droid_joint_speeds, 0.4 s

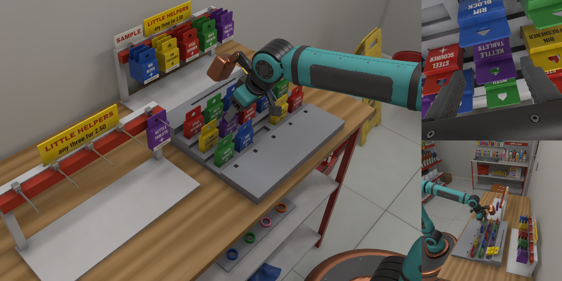R joints 15 -12 115 -3 52 6, 598 -154 129, 40 -15 -91, 34 94 0, 69. Camera 313 716 854, 28 -68 -68, -91 -40 2

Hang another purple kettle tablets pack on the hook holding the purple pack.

[0.01, 0.06, 0.05, 0.00, -0.11, 0.00, 0.37]
